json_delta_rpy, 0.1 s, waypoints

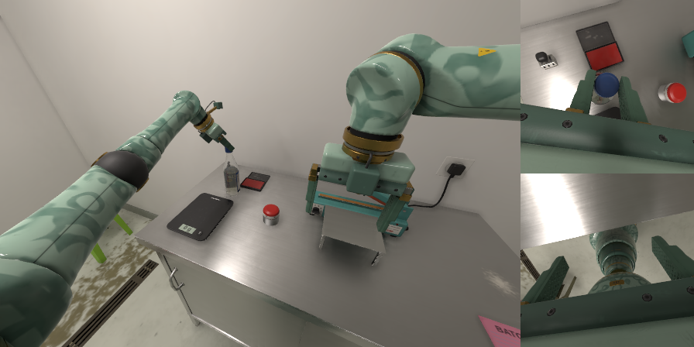R 408 -23 284, 0 0 -100, 0 -100 0, 110. L 696 393 236, 50 -33 -80, -54 -84 1, 31. Head 22 32. Camera 141 32 510, 79 32 -53, 37 -93 0

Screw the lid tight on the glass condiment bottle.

{"right": {"position": {"x": 2.4, "y": 0.9, "z": -0.9}, "rotation": {"roll": -0.1, "pitch": 0.1, "yaw": 0.0}}, "left": {"position": {"x": 1.8, "y": 0.8, "z": -18.0}, "rotation": {"roll": 0.5, "pitch": 1.3, "yaw": -7.6}, "grip": 0.15}, "head": {"pan": -0.1, "tilt": 0.4}}
